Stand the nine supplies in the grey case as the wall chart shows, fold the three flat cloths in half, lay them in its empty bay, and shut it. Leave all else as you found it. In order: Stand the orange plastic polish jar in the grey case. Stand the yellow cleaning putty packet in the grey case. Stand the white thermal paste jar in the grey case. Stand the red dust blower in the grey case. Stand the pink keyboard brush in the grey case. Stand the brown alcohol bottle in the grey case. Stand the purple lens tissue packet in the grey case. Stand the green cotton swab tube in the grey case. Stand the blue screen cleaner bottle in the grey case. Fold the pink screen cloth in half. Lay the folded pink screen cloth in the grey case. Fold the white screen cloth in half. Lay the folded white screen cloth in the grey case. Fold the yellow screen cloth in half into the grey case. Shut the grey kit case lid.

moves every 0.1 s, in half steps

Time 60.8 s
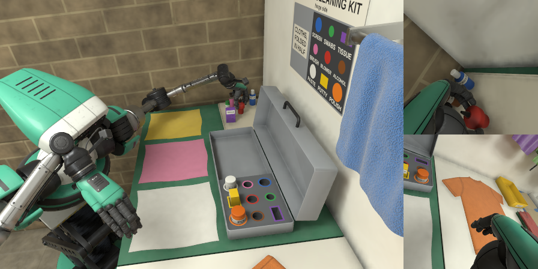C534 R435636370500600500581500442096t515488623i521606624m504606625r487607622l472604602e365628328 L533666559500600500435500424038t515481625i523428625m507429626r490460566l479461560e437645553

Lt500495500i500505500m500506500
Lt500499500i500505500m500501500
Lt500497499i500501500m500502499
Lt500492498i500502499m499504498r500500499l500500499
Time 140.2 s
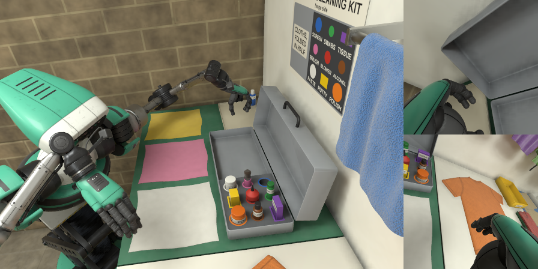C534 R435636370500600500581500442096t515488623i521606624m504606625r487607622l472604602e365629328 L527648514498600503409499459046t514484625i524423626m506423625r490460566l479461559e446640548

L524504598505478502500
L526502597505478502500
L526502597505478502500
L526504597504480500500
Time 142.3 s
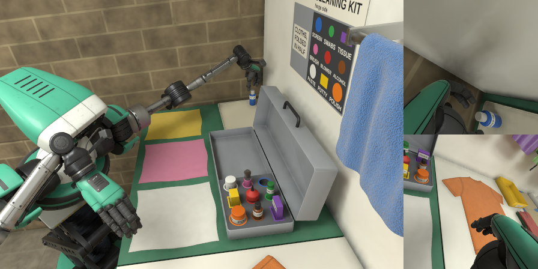C534 R435636370500600500581500442096t515488623i521606624m504606625r487607622l472604602e365628328 L551652578492599507436500423046t514484625i524423626m506423625r490460566l479461559e463632532

L503512503502500499500
L503522503
L501528504
L500532504
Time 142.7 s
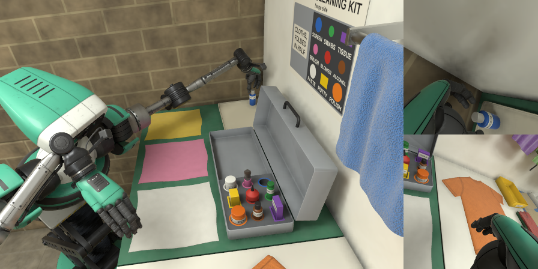C534 R435636370500600500581500442096t515488623i521606624m504606625r487607622l472604602e365628328 L551656579492599508436501423046t514484625i524423626m506423625r490460566l479461559e462634533

L501530502499500498500
L500532500
L500530500
L500526500
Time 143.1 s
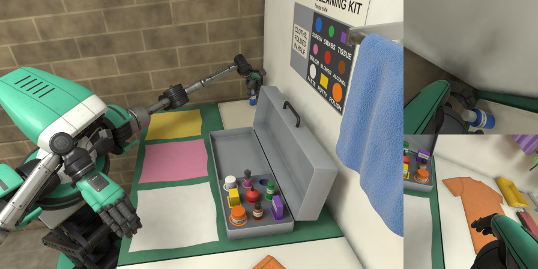C534 R435636370500600500581500442096t515488623i521606624m504606625r487607622l472604602e365628328 L552663579493599507436501423046t514484625i524423626m506423625r490460566l479461559e459637536

L500518500
L498508501
hold
hold
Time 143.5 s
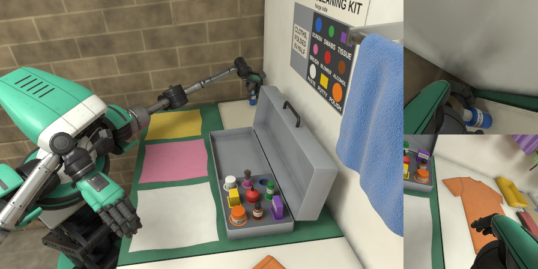C534 R435636370500600500581500442096t515488623i521606624m504606625r487607622l472604602e365628328 L552665579493599507436501423046t514484625i524423626m506423625r490460566l479461559e459637537

Lt501494500i500505500m501505500
hold
Lt500494500i500506500m500505500
Lt500495500i500506500m500505500
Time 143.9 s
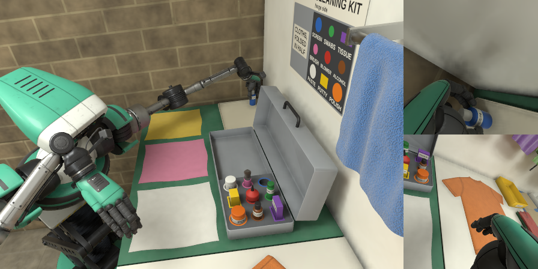C534 R435636370500600500581500442096t515488623i521606624m504606625r487607622l472604602e365628328 L552665579493599507436501423034t515478625i524429626m506429625r490460566l479461559e459637537

Lt500495500i500506500m500505500
Lt500495500i500506500m500505500
Lt500498500i500506500m500505500
Lt500497499i500502499m500501499
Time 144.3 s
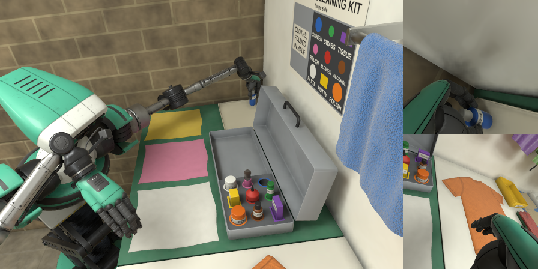C534 R435636370500600500581500442096t515488623i521606624m504606625r487607622l472604602e365628328 L552665579493599507436501423027t515476625i524435626m507433626r490460566l479461559e459637537

Lt501492498i499502499m500502499r500500499l500500499
Lt501487497i499503499m500503499r500500497l501500497
Lt501487497i499505499m500505498
Li499507498m499506498r500500497l501499497
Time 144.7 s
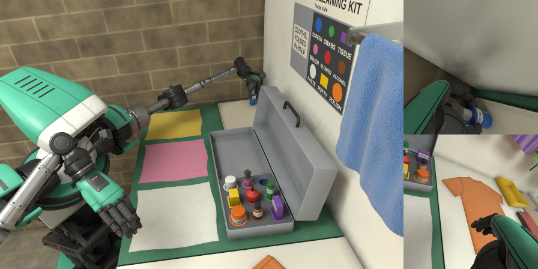C534 R435636370500600500581500442096t515488623i521606624m504606625r487607622l472604602e365628328 L552665579493599507436501423025t515473624i524434626m507432625r491460563l479461557e459637537

Lm499507498r500500497
Ll500500498
Lt501488497m500506498r499500497l500500498
L500492500
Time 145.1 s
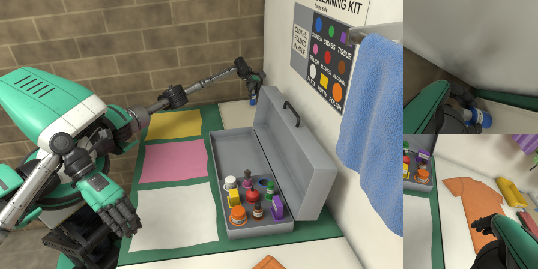C534 R435636370500600500581500442096t515488623i521606624m504606625r487607622l472604602e365628328 L552665579493599507436501423025t515474624i524435625m506433625r490460559l479460554e459637537

L497478499r500499497l500499498
L495460493
L492448486499502503500
L487452468498512501500r499499499l500499499
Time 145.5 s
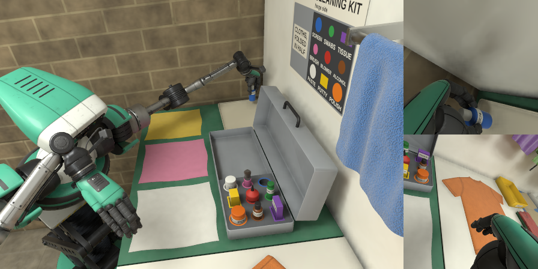C534 R435636370500600500581500442096t515488623i521606624m504606625r487607622l472604602e365628328 L551657577492599506435500424025t515474624i524435625m506433625r490459557l479460552e460636536

L477466442500524500500
L465478423500532500500
L461482412500536500500t500488497r500499499l500499499
L461486408499536503500
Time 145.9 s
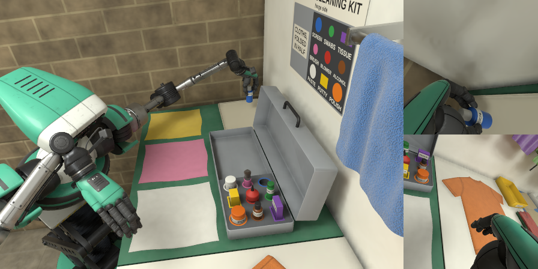C534 R435636370500600500581500442096t515488623i521606624m504606625r487607622l472604602e365628328 L544652561495599509419501441025t515474624i524435625m506433625r490458556l478458551e449637545

L461488408499536503500
L463490407498534501500e468504523
L462490405498532501500
L464492403498528501500
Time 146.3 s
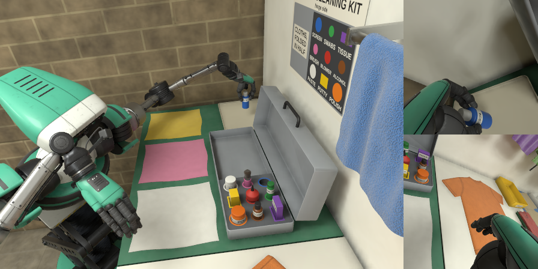C534 R435636370500600500581500442096t515488623i521606624m504606625r487607622l472604602e365628328 L537650542497599511408501461025t515474624i524435625m506433625r490458556l478458551e442637550

L463494401499524503500
L464494398496522501500
L464496398498522501500
L464496398498522501500
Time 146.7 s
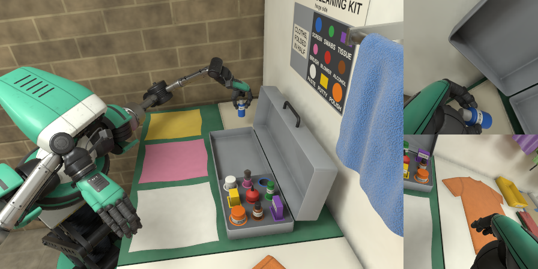C534 R435636370500600500581500442096t515488623i521606624m504606625r487607622l472604602e365628328 L529649522498599511403501476025t515474624i524435625m506433625r490458556l478458551e440637551

L464496398499524503500
L468496399499524503500
L477498397498522501500
L487498397498522501500
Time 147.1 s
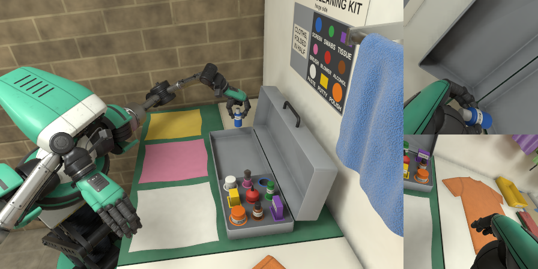C534 R435636370500600500581500442096t515488623i521606624m504606625r487607622l472604602e365628328 L523649501500599511400501492025t515474624i524435625m506433625r490458556l478458551e444637549

L500498397498524501500
L511500397500526500500
L517500396500528500500
L519500396498528501500
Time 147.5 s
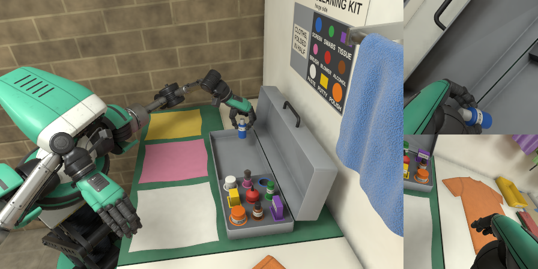C534 R435636370500600499581500442096t515488623i521606624m504606625r487607622l472604602e365628328 L526649479501599511401500511025t515474624i524435625m506433625r490458556l478458551e454637541

L519500396498526501500
L520500398500526500500
L520500398499526498500e546494441
L520500398499526498500
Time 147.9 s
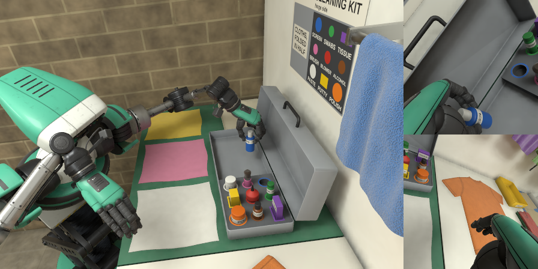C534 R435636370500600499581500442096t515488623i521606624m504606625r487607622l472604602e365628328 L530649458503599510404499530025t515474624i524435625m506433625r490458556l478458551e465637529

L520498398499526498500
L520500398499526498500
L520500398499526498500
L516506405499522498500
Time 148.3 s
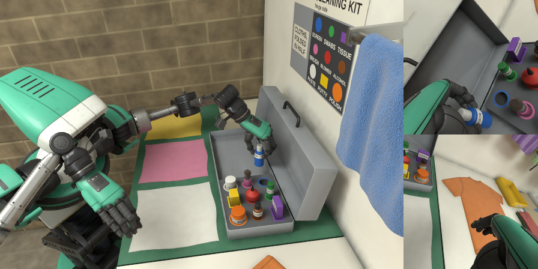C534 R435636370500600499581500442096t515488623i521606624m504606625r487607622l472604602e365628328 L534649436505599510412499547025t515474624i524435625m506433625r490458556l478458551e473636514

L512516422500514500500
L509524442498508501500t502488498r500499500
L506526461
L504520477499500498500
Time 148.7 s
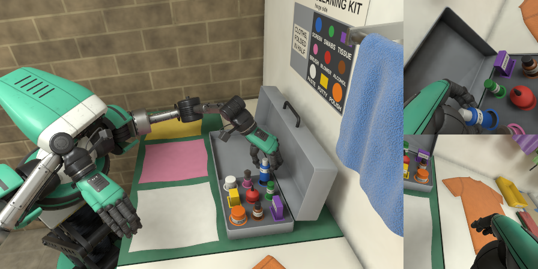C534 R435636370500600500581500442096t515488623i521606624m504606625r487607622l472604602e365628328 L536654425504599509414499552025t515474625i524435625m506433625r490457556l478458551e476637504

hold
L499500498499500498500
hold
hold
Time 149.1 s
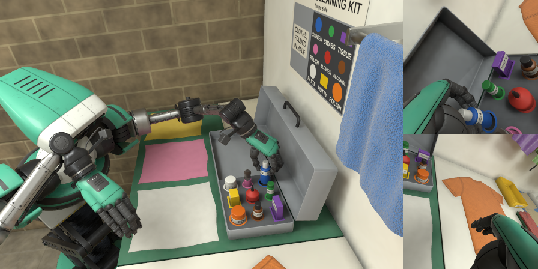C534 R435636370500600500581500442096t515488623i521606624m504606625r487607622l472604602e365628328 L536655424505599509414500551025t515474625i524435625m506433625r490457556l478458551e476638503

L498500501
L496502501
L496504501
L498506501
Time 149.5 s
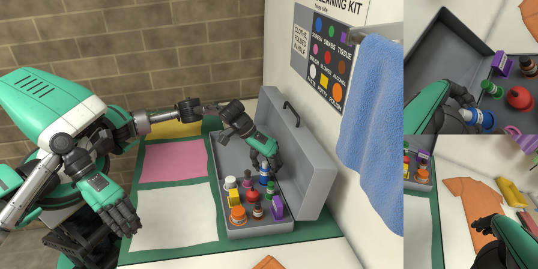C534 R435636369500600500581500442096t515488623i521606624m504606625r487607622l472604602e365628328 L536655424505599509414500551025t515474625i524435625m506433625r490457556l478458551e476638504

L498510501
L498510501
L500510500
L500508500e498496505
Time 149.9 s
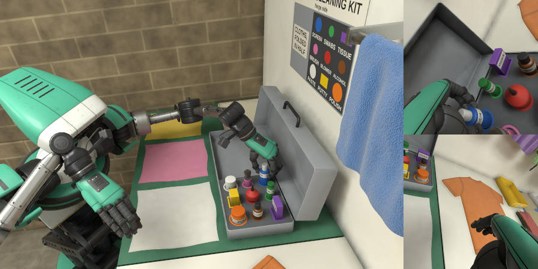C534 R435636370500600500581500442096t515488623i521606624m504606625r487607622l472604602e365628328 L536658424505599509414500551025t515474625i524435625m506433625r490457556l478458551e476639504

L498510501
L498508501t500487497
L498512501
L500508500
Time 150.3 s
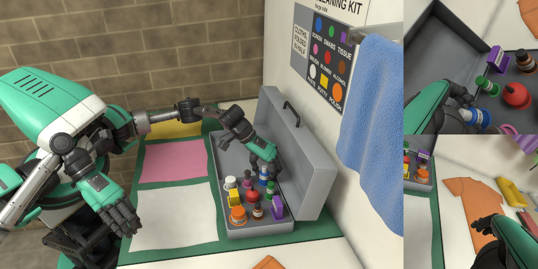C534 R435636370500600500581500442096t515488623i521606624m504606625r487607622l472604602e365628328 L535660424505599509414500551025t515474625i524435625m506433625r490457556l478458551e476639505

L500508500
L500508500
L500510500
L500510500
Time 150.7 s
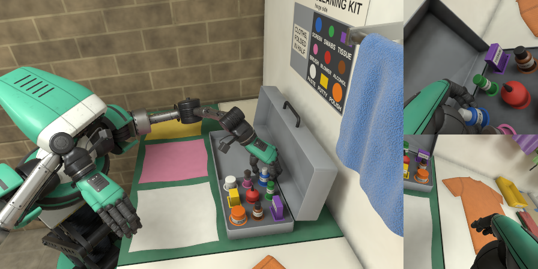C534 R435636370500600500581500442096t515488623i521606624m504606625r487607622l472604602e365628328 L535662424506599509414500551025t514474625i524435625m506433625r490457556l478458551e476639505

L500508500
L500498500
hold
L500500500
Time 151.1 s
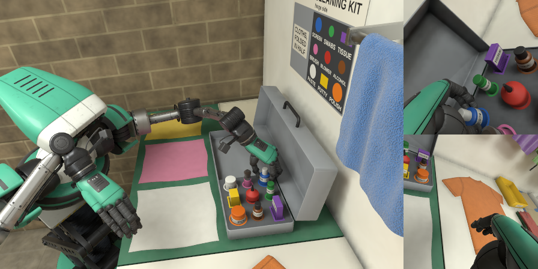C534 R435636369500600500581500442096t515488623i521606624m504606625r487607622l472604602e365628328 L536662424505599509414500551025t514474625i524435625m506433625r490457556l478458551e476640505

hold
hold
hold
Lt502489497i499505499m500505498
Lt501496499i500502499m500502499
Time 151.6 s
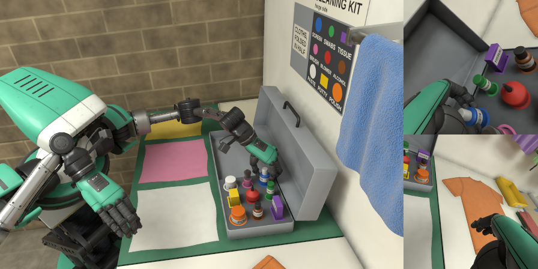C534 R435636369500600500581500442096t515488623i521606624m504606625r487607622l472604602e365628328 L535662424505599509414500551025t514474625i524435625m506433625r490457556l478458551e476640505

L499500503t500501500i500499500m500499500
Lt500501500
Lt500502500i500498500m500498500
Lt500502500i500498500m500498500
Lt500505500i500495500m500496500
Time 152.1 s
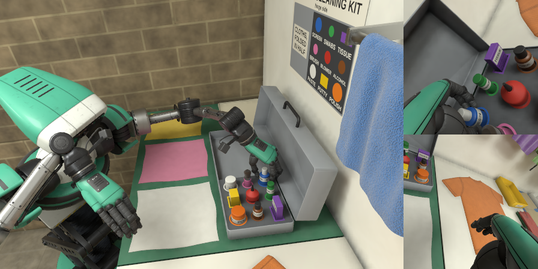C534 R435636370500600500581500442096t515488623i521606624m504606625r487607622l472604602e365628328 L535662424505599509414500551030t514476625i524432625m506430625r490457556l478458551e476640506

Lt500508500i500491500m500492500r500500503l500500503
Lt500506500m500494500r500502506l501502505
Lr500504505l501503506
Lt501501500r500502505l500501503
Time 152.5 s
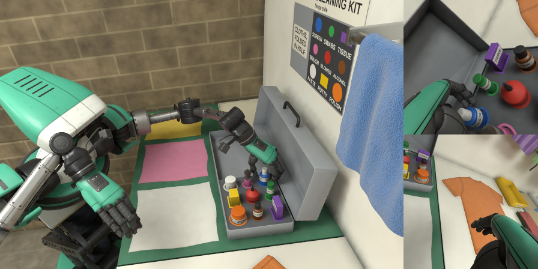C534 R435636370500600500581500442096t515488623i521606624m504606625r487607622l472604602e365628328 L535662424505599509414500551045t514483625i524424625m506423625r490459561l479460556e476640506

Lt501500500r500501504l500500502
Lr500499503l500500502
Lr500500502l501501502
hold
hold
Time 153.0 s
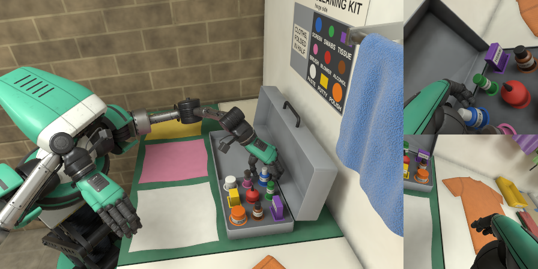C534 R435636370500600500581500442096t515488623i521606624m504606625r487607622l472604602e365628328 L535662424505599509414500551045t515483625i524423625m506423625r490460566l479461559e476640506

R498494501 L500494500l500500501
R496480501499500498500e495482504 L498478501e497502493
R495462504e486462508 L496458501499500498500e493496488
R495446504e483444511 L494442502e489484483
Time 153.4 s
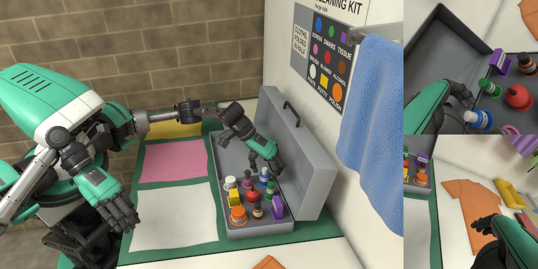C534 R435630370501600499581499442096t515488623i521606624m504606625r487607622l472604602e364624329 L535656424506599508414501552045t515483625i524423625m506423625r490460566l479461560e475639504

R495444504e484444513 L495440504499500498500e487478479
R498448501e484446513 L498450501e486472482
R502454499e483448511 L502456499e485468484
R502462499e482452509 L502464499e485468484
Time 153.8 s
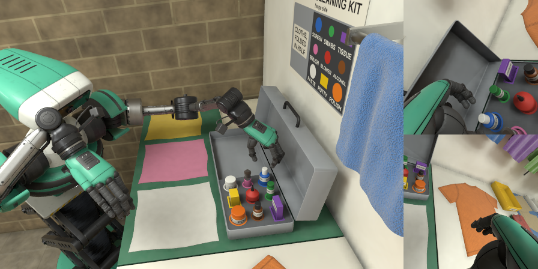C534 R434620370500600499581499442096t515488623i521606624m504606625r487607622l472604602e360612332 L535645425506599508414501552045t515483625i524423625m506423625r490460566l479461560e472634501

R502462499e482452509 L500462500e485468484
R500462500e482454509 L500464500e484468482
R501466497e482456509 L502468499501500502500e484470481
R503476497e483460507 L501480497e482476481
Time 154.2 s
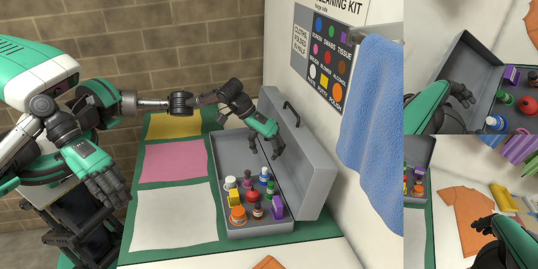C534 R435612370500600499581499442096t515488623i521606624m504606625r487607622l472604602e357602334 L535638425505600508414500552045t515483625i524423625m506423625r490460566l479461560e469627497

R503492497501500502500e489478504 L501498497e486496482
R502502499 L502506499e493508488
hold
R502498499
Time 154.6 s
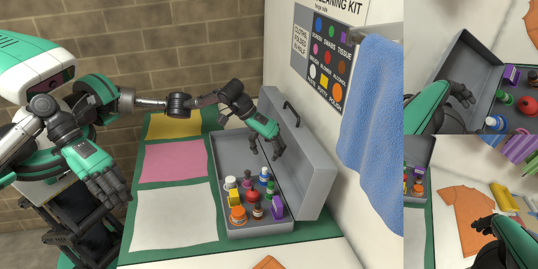C534 R435613370499600500581500442096t515488623i521606624m504606625r487607622l472604602e355600334 L535639424505599509414500552045t515483625i524423625m506423625r490460566l479461560e467627495

hold
hold
Rr500499500
Ri501500500m501500500r500482501l500495503
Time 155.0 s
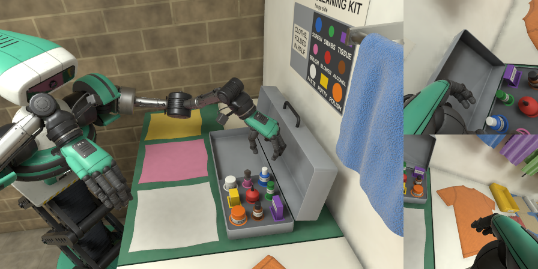C534 R435612370500600500581500442096t515488623i521606624m504606625r487605622l472604602e356600334 L535638424506599508414500552045t515483625i524423625m506423625r490460566l479461560e467627495

Ri502500500r501452490l503467506
Ri502500500m502500500r502439461l507440489
Rr502459450l507445459
Rr501485464l502474455
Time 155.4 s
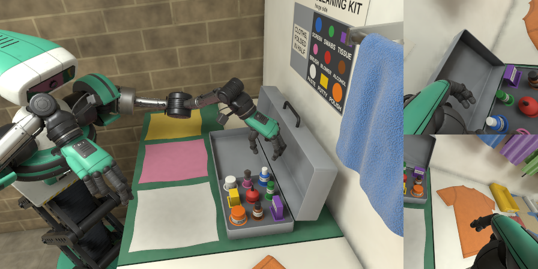C534 R435612369500600500581500442096t515488623i523605624m506606625r489541578l479538578e356600334 L535638424506599509414500552045t515483625i524423625m506423625r490460566l479461560e467627495

Rr501498482l501496474
Rl500501491
Rt500502501i500495501m500498500r500500495l501500496 L498498501t500502500i500498500m500498500
R500506506t500507501i500489501m500492500 L488498503t500505500i500494500m500494500
